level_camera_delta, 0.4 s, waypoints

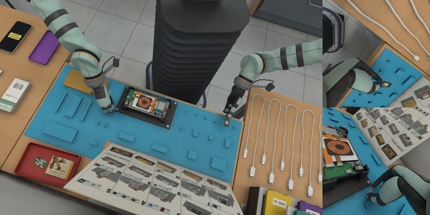R -128 710 276, 15 99 4, 18 1 -98, 8, tips 13 25 104, 13 54 106, 5 37 63. L 292 684 238, -45 6 -89, 5 -99 -9, 0, tips 14 -35 104, 15 -44 105, 5 -38 52. Base. Camera 724, 7 93 36, 100 -8 0

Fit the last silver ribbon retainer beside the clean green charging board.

R501503500500502500501t500499501i499499499m499500500 L500500500t502492497i501510496m500500500 B500500500
